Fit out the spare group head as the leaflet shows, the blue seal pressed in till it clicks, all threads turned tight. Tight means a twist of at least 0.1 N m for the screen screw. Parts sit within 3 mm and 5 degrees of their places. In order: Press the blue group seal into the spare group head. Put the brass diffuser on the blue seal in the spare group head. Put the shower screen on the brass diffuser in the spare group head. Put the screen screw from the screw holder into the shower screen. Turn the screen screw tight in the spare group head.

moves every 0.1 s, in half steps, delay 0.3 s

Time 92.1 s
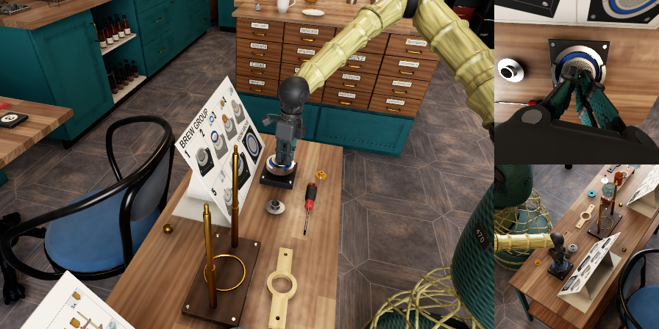C539 R537659458500600500549500587009e628550518

R497506497500538500500
R497506497498538501500
R497506497498538501500
R497506497500540500500
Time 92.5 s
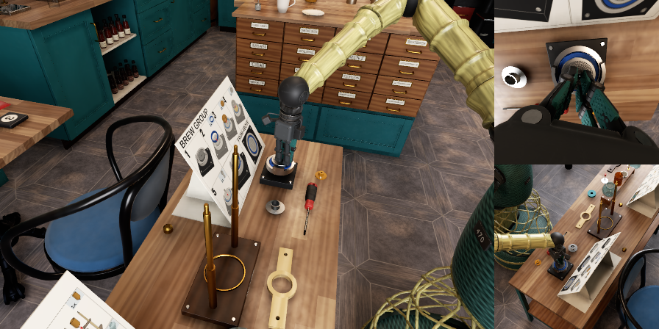C539 R537659458500600501561499579009e627549517

R497506497500540500500
R498506499500536500500
R499506498500522500500
hold
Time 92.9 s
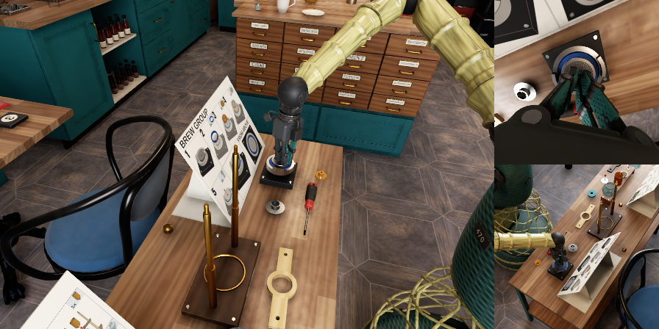C539 R536659457500600500581500559009e626547516

hold
R500500500500500500500
hold
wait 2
R500500500500500500514
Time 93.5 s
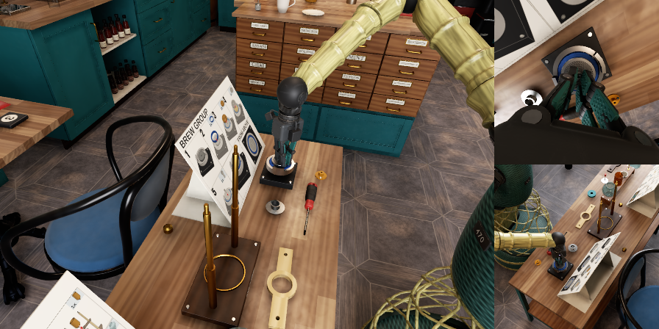C539 R536659457500600500588500548009e625546515

hold
hold
hold
R499502498
R499494498500502500500
